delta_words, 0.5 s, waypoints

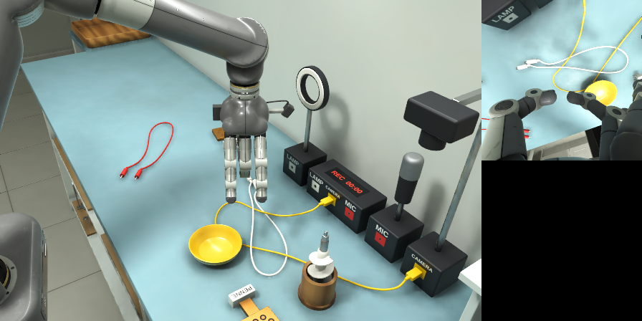R 7 565 785, -1 100 -3, 3 -3 -100, 17, tips 0 -21 158, 30 124 157, 0 19 160, -30 123 159. Base. Camera 689, 0 57 82, 100 0 0

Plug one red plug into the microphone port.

R right 3 down 16 away 21 tipnear 2 cw 32 open 1t500500500i500500500m500500500r500503498 B500500500
